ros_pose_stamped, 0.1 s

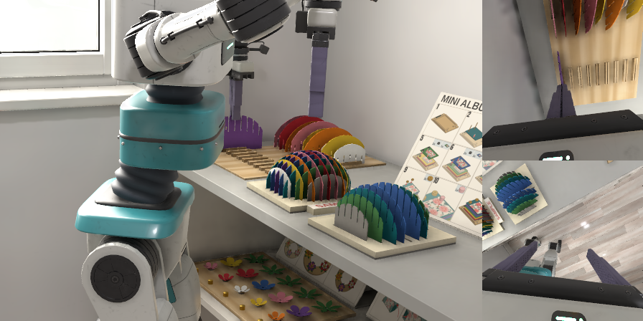R 329 -200 325, 0 0 -100, 0 -100 0, 128. L 90 707 113, 1 1 -100, 57 -82 0, 1. Base. Camera 334 -1607 573, -9 96 -25, 99 11 4
right_pose: {position: {x: 0.3291, y: -0.1999, z: 0.3254}, orientation: {x: -1.000, y: 0.000, z: 0.000, w: 0.000}}
right_gripper: {position: 0.1280}
left_pose: {position: {x: 0.0905, y: 0.7069, z: 0.1131}, orientation: {x: -0.954, y: -0.300, z: -0.006, w: 0.001}}
left_gripper: {position: 0.0012}
base: {forward: 0.0000, left: 0.0000, turn_left: 0.000}

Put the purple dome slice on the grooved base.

right_pose: {position: {x: 0.3292, y: -0.1998, z: 0.3255}, orientation: {x: -1.000, y: 0.000, z: 0.000, w: 0.000}}
left_pose: {position: {x: 0.0905, y: 0.7069, z: 0.1441}, orientation: {x: -0.954, y: -0.300, z: -0.005, w: 0.001}}
left_gripper: {position: 0.0002}
base: {forward: -0.0001, left: 0.0000, turn_left: 0.000}
